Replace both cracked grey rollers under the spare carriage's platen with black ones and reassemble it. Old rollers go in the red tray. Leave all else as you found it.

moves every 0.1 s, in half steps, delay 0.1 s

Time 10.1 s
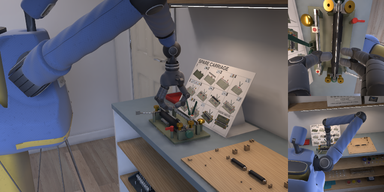C517 R528623589500600499407500464018t500479658i515520660m485520660e504498490

R493530505e512520500
R494526503e512520498
R496522503e510518499
R498514502e506512497
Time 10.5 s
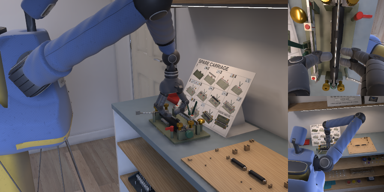C517 R527631590500600500407500464018t500479658i515520660m485520660e507502491

hold
hold
Rt500504500i500496500m500496500
Rt500505500i500495500m500495500
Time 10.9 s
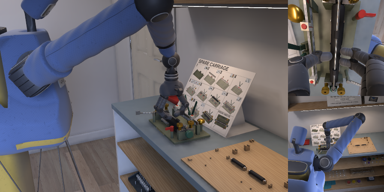C517 R527633590500600500407500464017t500479658i515519660m485519660e507503492

Rt500505500
Rt500504500i500495500m500495500
Rt500503500i500495500m500495500
Rt500503500i500495500m500495500
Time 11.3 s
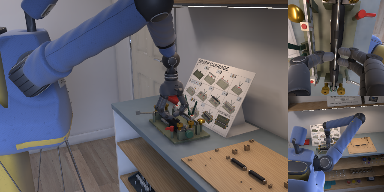C517 R527633590500600500407500464007t500485658i515514660m485514660e507503492

Rt500503500i500495500m500495500
Rt500504500i500495500m500495500
Rt500500499i500500499m500500499
Rt500501498i500499498m500499498
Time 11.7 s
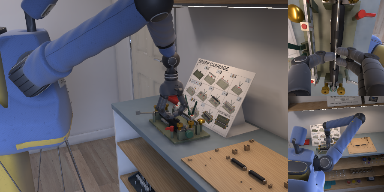C517 R527633590500600500407500464000t500487659i515509661m485509661e507503492

Rt500502498
Ri500498499m500498499
hold
R498496500
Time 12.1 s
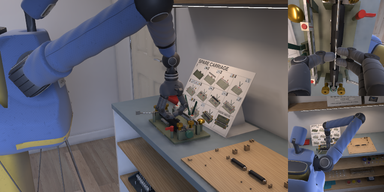C517 R527633590500600500407500464000t500487658i515509659m485509659e507503492

R498490500
R498482502
R496476503t500502499
R496476503t500503499i500498500m500498500
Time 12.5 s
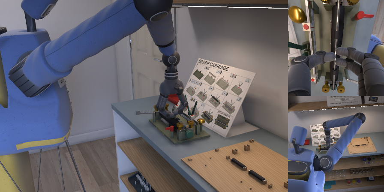C517 R527630590500600500407500464000t500488658i515509659m485509659e506501491

R496484501
R498492500t500504498i500497499m500497499
Ri500496498m500496498
hold
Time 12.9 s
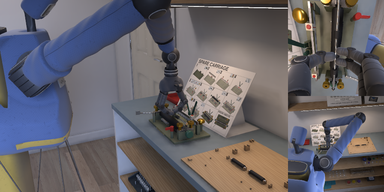C517 R527628590500600500407500464000t500488658i515509660m485509660e506500491

R498494502t500505497
R497478505
R495462509500502500500
R491466522500508500500
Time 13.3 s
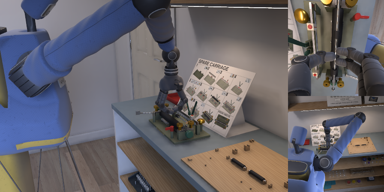C517 R527626590500600500407500464000t500488658i515509660m485509660e505500491

R483480539500516500500e506490527
R475492564500526500500e518494552
R470496585500534500500e526496571
R465498596500538500500e530502581
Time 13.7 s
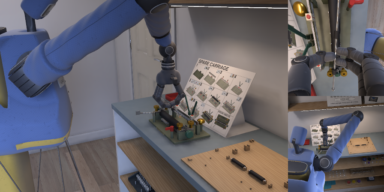C517 R523622602500600500402500481000t500488658i515509660m485509660e508496502

R465498596500538500500e528504581
R463498596500538500500e526508583
R465496596502538500500e522508584
R466496598502540500500e519508586
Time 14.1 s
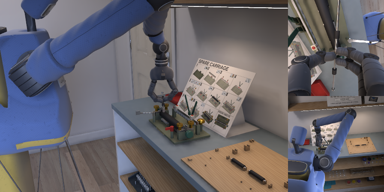C517 R516622622500600499400500509000t500488658i515509660m485509660e513496520

R466496598502540500500e517510587
R468498598500538500500e517514588
R470498599502538500500e513516589
R472498599502540500500e509516590
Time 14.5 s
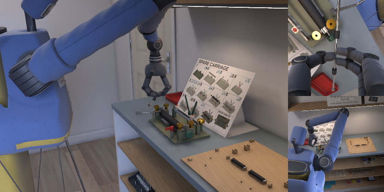C517 R510622642501600499407501536000t500488658i515509660m485509660e516498540

R474498599502538502500e507518588
R476496598502538502500e503518589
R476498600500538500500
R478498600500540498500
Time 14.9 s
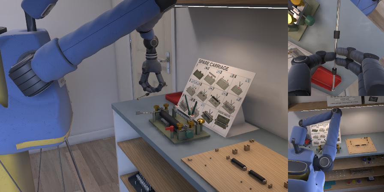C517 R505622663500600499421500561000t500488658i515509660m485509660e516501560

R478498600502538500500
R480498600502538500500e491522588
R482500598502538500500e487520589
R481506594502540498500
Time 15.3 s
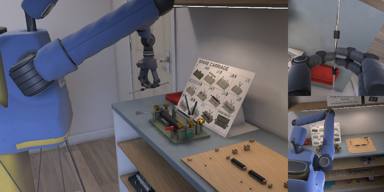C517 R501623683500600499441500581000t500488658i515509660m485509660e514505579

R484516583502538498500
R486528569500532500500
R490540554500524500500
R492562540502514500500
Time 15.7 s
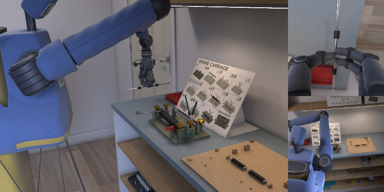C517 R499627697500600499460501592000t500488658i515509660m485509660e512510591

R492578531e505554538
R494576517
R497556507
R498528498
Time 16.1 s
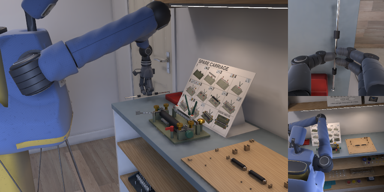C517 R498643703500600499464500593000t500488658i515509660m485509660e513522600

R498508498
hold
hold
hold
hold
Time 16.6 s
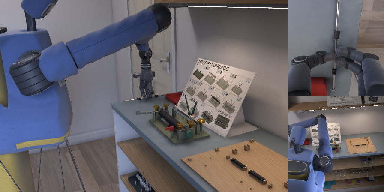C517 R498645703500600500463500593000t500488658i515509660m485509660e513523600

R500496498
hold
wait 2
R498500498
R498506498
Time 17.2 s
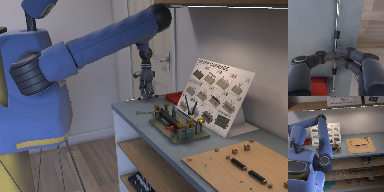C517 R498644703500600500463500593000t500488658i515509660m485509660e513523600

R498508500
R498508500
R498508500
R498508500
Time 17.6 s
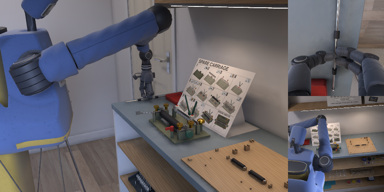C517 R498647702500600500463500593000t500488658i515509660m485509660e514524600

R498508500
R498508498
R498496500
R498496500
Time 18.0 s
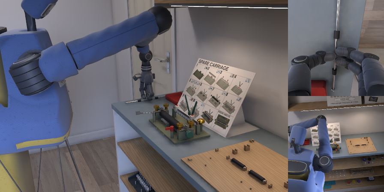C517 R498648702500600500463500593000t500488658i515509659m485509659e514525600

hold
hold
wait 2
Rt500503498i500498499m500497499
Rt500501500i500499500m500499500
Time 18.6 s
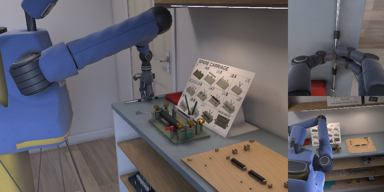C517 R498648703500600500463500593000t500488658i515509660m485509660e514525600

Rt500499500i500501500m500501500
Rt500498500i500503500m500503500
Rt500496500i500504500m500504500
Rt500493500i500507500m500508500
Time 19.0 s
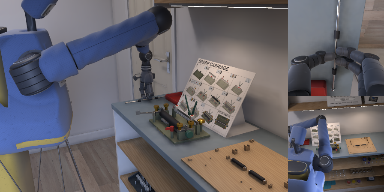C517 R498647703500600500463500593001t500487659i515510660m485510660e514525600

Ri500507500m500508500
Ri500506500
hold
hold
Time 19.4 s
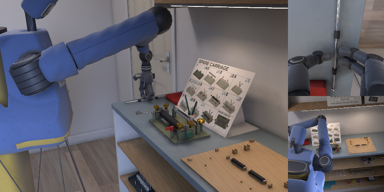C517 R498647703500600500463500593014t500480659i515517660m485517660e514525600

hold
hold
R498476498
R498450498
R498426500
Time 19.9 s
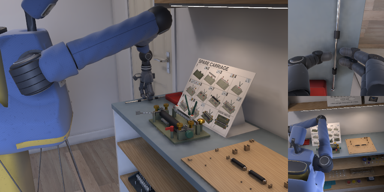C517 R498645702500600500463500593016t500480658i515518660m485519660e514522599

R496418501
R496430501e483452494
R498448500e480450499
R498472500e484468502
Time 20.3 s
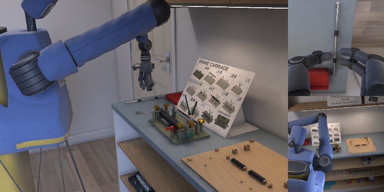C517 R498631702500600500463500593016t500480658i515518660m485519660e511515597

Re494490503
hold
hold
Rt500497503i500503503m500503503
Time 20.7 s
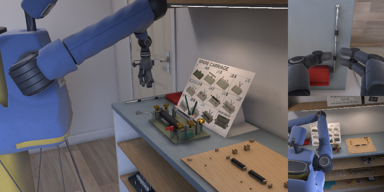C517 R498628702500600500464500593016t500480658i515518660m485519660e509510597

Rt500482515i500518514m500518514
Rt500457521i500544521m500544521
Rt500443516i500559516m500559516
Rt500450504i500552504m500552504
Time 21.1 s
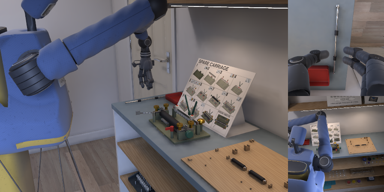C517 R498628702500600500464500593073t500452677i515547679m485547679e509510597

Rt500471498i500531497
Rt500484497i500514497m500514497
Rt500493498
hold
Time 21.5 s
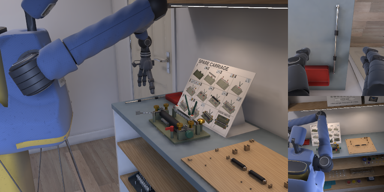C517 R498628702500600500464500593152t500412678i515588679m485588679e509510597

R500486498500506498500
R499464496500516498500e493480493
R502456488500524500500t500508500i500492500m500491500e493470483
R506464471500528500500t500512500i500488500m500488500e503478467
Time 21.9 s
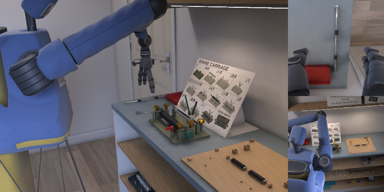C517 R498625702501600500468500595152t500408677i515590678m485591678e509508597

R514478445500532500500t500511499m500490499e509474448
R521490420500538502500t500509499i500490499m500491499e514472427
R526494403500544502500t500507500i500490500m500490500e525484409
R527498397500546500500t500506500i500489500m500489500e534504400
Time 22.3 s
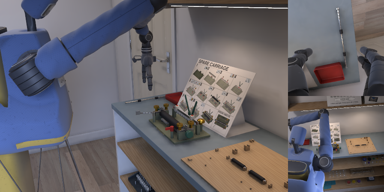C517 R502620689501600500495500600130t500423676i515575678m485576678e511501581

R529498395500548500500t500506500i500489500m500488500e534512398
R529498393498548500500t500506500i500489500m500489500e529512395
R529496393498548502500t500507500i500489500m500489500e525512395
R527498395498548502500t500508500i500489500m500488500e510492400
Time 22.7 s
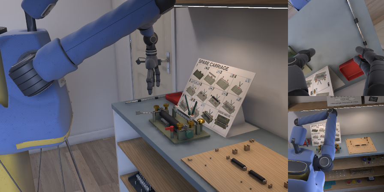C517 R508620667501600501530499595109t500431677i515562678m485562678e517503559

R529498395498548500500t500508500i500489500m500488500e496476404
R527498395498548500500t500509500i500489500m500488500e496484402
R527498397498548500500t500509500i500488500m500488500e501502399
R529498397498548500500t500509500i500488500m500488500e503514394
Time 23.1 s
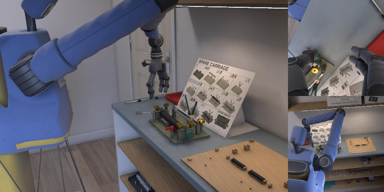C517 R514620647501600500557499582088t500439677i515550678m485549678e517500543

R528498403498544500500t500509500i500488500m500488500e500516401
R524498412498538500500t500511500i500488500m500488500e497514409
R517500435498532500500t500512500i500487500m500488500e496512434
R508506460498522500500t500512500i500488500m500489500e498510462
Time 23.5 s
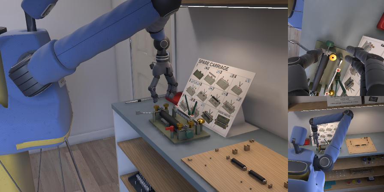C517 R520620625500600500582499557059t500452677i515535678m485534678e516503519

R504508483498512500500t500512500i500494500m500494500
Rt500512500i500495500m500496500
R498498500500502500500t500512500
Rt500502499i500496499m500497499
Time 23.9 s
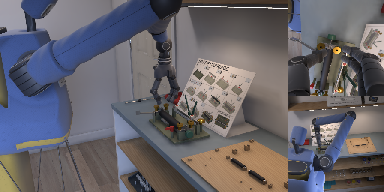C517 R521621621500600500586500551036t500467677i515525678m485525678e516503516

Rt500503499i500495499m500495499
Rt500501500i500499500m500499500
Rt500505499i500499499m500498499
Rt500507499i500497499m500497499
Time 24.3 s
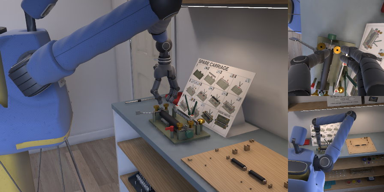C517 R521621621500600500587500550028t500471676i515521678m485522678e516503516

Rt500499500i500502500m500501500
R498498502t500501500i500500501m500500501
Rt500499501i500504501m500503501
R496498503
R496498503i500502500m500502500
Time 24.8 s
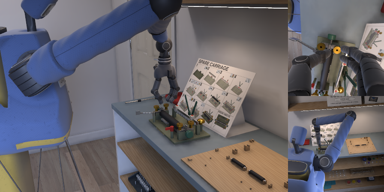C517 R521621621500600500586500550026t500474676i515523678m485522678e516504516

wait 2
R499506504
R499516504
R497520505
R496514503
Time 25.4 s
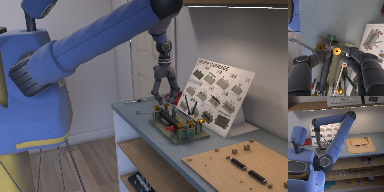C517 R521624621500600500586500550027t500474676i515524678m485524678e517506517

R498506502
hold
hold
Rt500504500i500496500m500496500
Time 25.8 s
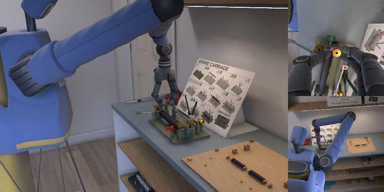C517 R521625622500600500586500550027t500474676i515524678m485524678e517506517

Rt500505500i500495500m500495500
Ri500495500
Rt500505500i500495500m500495500
Rt500502499i500498499m500498499
